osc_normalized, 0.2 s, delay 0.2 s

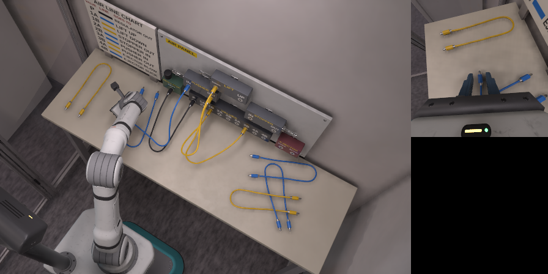R 537 321 932, 7 56 -82, 99 -13 -1, 28. Base. Camera 12 -357 2536, 35 17 -92, 53 -85 4

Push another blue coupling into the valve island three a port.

[0.000, -0.001, -0.004, 0.000, 0.000, 0.000, 0.48, 0.000, 0.000, 0.000]
